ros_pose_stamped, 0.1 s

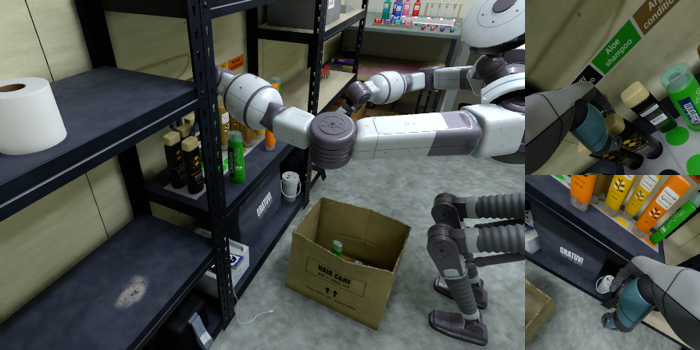R 716 -224 578, -15 0 -99, 99 -1 -15, 51, tips 21 22 153, 30 93 155, 6 94 155. L 1120 340 788, 14 20 -97, -99 0 -15, 38, tips 21 -28 153, 30 -86 154, 5 -87 154. Base. Camera 350 1212 1339, 38 -74 -55, -89 -46 0
right_pose: {position: {x: 0.7157, y: -0.2243, z: 0.5782}, orientation: {x: -0.709, y: -0.701, z: 0.052, w: 0.054}}
right_gripper: {position: 0.0507}
right_thumb: {thumb_x: 0.0214, thumb_y: 0.0224, thumb_z: 0.1533}
right_index: {index_x: 0.0296, index_y: 0.0932, index_z: 0.1547}
right_middle: {middle_x: 0.0058, middle_y: 0.0939, middle_z: 0.1548}
left_pose: {position: {x: 1.1196, y: 0.3401, z: 0.7881}, orientation: {x: -0.706, y: 0.697, z: 0.020, w: 0.124}}
left_gripper: {position: 0.0375}
left_thumb: {thumb_x: 0.0210, thumb_y: -0.0284, thumb_z: 0.1530}
left_index: {index_x: 0.0300, index_y: -0.0860, index_z: 0.1544}
left_middle: {middle_x: 0.0055, middle_y: -0.0866, middle_z: 0.1541}
base: {forward: 0.0000, left: 0.0000, turn_left: 0.000}

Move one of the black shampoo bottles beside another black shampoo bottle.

right_pose: {position: {x: 0.7158, y: -0.2243, z: 0.5782}, orientation: {x: -0.709, y: -0.701, z: 0.052, w: 0.054}}
right_gripper: {position: 0.0510}
right_thumb: {thumb_x: 0.0210, thumb_y: 0.0224, thumb_z: 0.1533}
left_pose: {position: {x: 1.1196, y: 0.3401, z: 0.7878}, orientation: {x: -0.706, y: 0.697, z: 0.020, w: 0.124}}
left_gripper: {position: 0.0440}
left_thumb: {thumb_x: 0.0211, thumb_y: -0.0251, thumb_z: 0.1530}
left_index: {index_x: 0.0300, index_y: -0.0894, index_z: 0.1544}
left_middle: {middle_x: 0.0055, middle_y: -0.0893, middle_z: 0.1541}
